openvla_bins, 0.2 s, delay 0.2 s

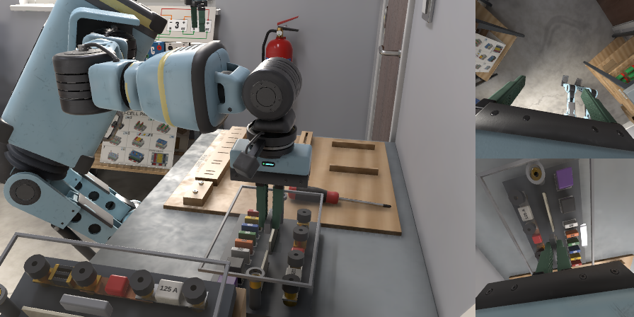R 49 92 703, 1 89 45, -97 -9 21, 9. L -146 -487 1688, 0 92 39, 30 37 -88, 110. Base. Camera 1255, 0 -92 -39

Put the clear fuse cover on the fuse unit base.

128 132 129 128 128 128 0 128 128 128 128 128 128 255 128 128 128
